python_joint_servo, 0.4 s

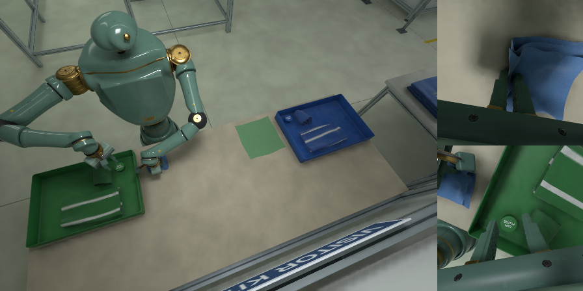R joints 100 58 -99 128 111 -92 59, 397 -212 192, 10 9 -99, 64 -77 0, 36. L joints 73 5 -97 79 101 -94 16, 412 -30 14, -9 0 -100, -100 0 9, 9. Torso joints 342. Base. Camera 887 121 1094, -42 19 -89, 33 94 4
right.servo_j([1.752, 1.006, -1.732, 2.240, 1.942, -1.613, 1.029])
right.gripper.move(0.036)
left.servo_j([1.281, 0.081, -1.698, 1.385, 1.768, -1.634, 0.273])
left.gripper.move(0.009)
torso.move(0.342)
base.move(0.000, 0.000, 0.000)

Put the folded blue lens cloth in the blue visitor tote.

right.servo_j([1.753, 1.006, -1.731, 2.240, 1.944, -1.614, 1.029])
left.servo_j([1.274, 0.077, -1.701, 1.377, 1.779, -1.638, 0.270])
left.gripper.move(0.001)
